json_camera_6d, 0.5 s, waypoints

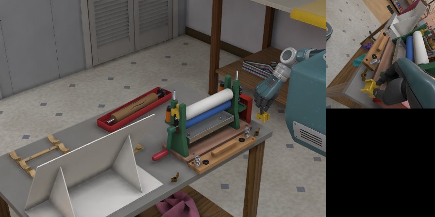R 390 5 1985, -13 76 64, -77 33 -54, 0, tips 15 34 125, 16 55 126, 6 44 69, -10 41 61, -22 41 55. Base. Camera 1116, -1 -86 -51
{"arm": {"position": [0.390, 0.005, 1.985], "rotation": [0.624, 0.564, -0.541, -0.771, 0.332, -0.544], "gripper": 0.000, "thumb": [0.015, 0.034, 0.125], "index": [0.016, 0.055, 0.126], "middle": [0.006, 0.044, 0.069], "ring": [-0.010, 0.041, 0.061], "little": [-0.022, 0.041, 0.055]}, "base": [0.000, 0.000, 0.000]}

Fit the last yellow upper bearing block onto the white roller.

{"arm": {"position": [0.329, -0.154, 1.897], "rotation": [0.631, 0.560, -0.536, -0.765, 0.333, -0.552], "gripper": 0.000, "thumb": [0.016, 0.040, 0.123], "index": [0.017, 0.050, 0.125], "middle": [0.006, 0.044, 0.070], "ring": [-0.010, 0.041, 0.061], "little": [-0.021, 0.040, 0.056]}, "base": [0.000, 0.000, 0.000]}
